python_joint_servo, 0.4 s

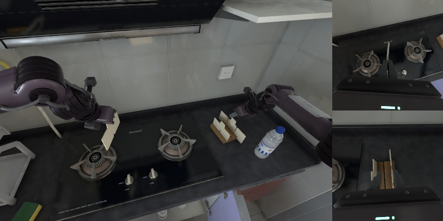R joints 74 39 -84 38 -50 7 -112, 721 -386 933, 47 18 -87, 35 -94 -1, 34. L joints 108 61 -98 124 -75 -14 -34, 508 212 1118, 50 -5 -87, -10 -100 -1, 3. Torso joints 809. Base. Head 0 44. Camera 140 -1 1524, 72 0 -69, 0 -100 0
right.servo_j([1.291, 0.688, -1.459, 0.668, -0.872, 0.131, -1.957])
right.gripper.move(0.034)
left.servo_j([1.893, 1.065, -1.713, 2.161, -1.314, -0.239, -0.595])
left.gripper.move(0.003)
torso.move(0.809)
base.move(0.000, 0.000, 0.000)
head.move(0.000, 0.760)

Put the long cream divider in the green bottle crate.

right.servo_j([1.318, 0.590, -1.585, 0.482, -0.818, 0.265, -1.968])
left.servo_j([1.894, 1.066, -1.712, 2.163, -1.315, -0.237, -0.593])
left.gripper.move(0.000)
head.move(0.001, 0.760)
